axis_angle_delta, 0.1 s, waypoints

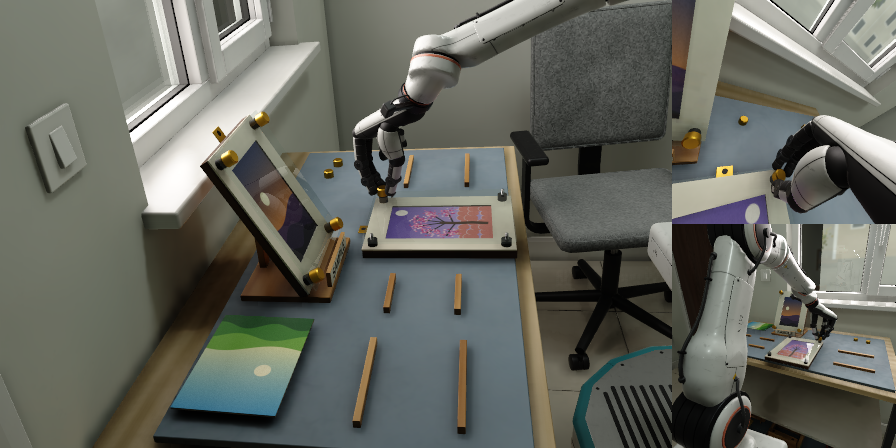R 710 -109 69, 0 2 -100, 74 -67 -1, 13, tips 20 48 176, 34 82 179, 8 83 178, -15 61 79, -31 60 72. Base. Camera 647 1109 632, 12 -88 -47, -99 -8 -10

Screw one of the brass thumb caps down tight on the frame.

position: 0.0 0.0 0.0; rotation: 0.00 0.02 -1.00 40.7; gripper: 0.1; thumb: 0.3 1.3 -0.3; index: -0.2 -0.7 -0.2; middle: 0.0 -0.5 -0.2; ring: 0.0 0.0 0.0; little: 0.1 -0.1 0.1
base: 0.0 0.0 0.0
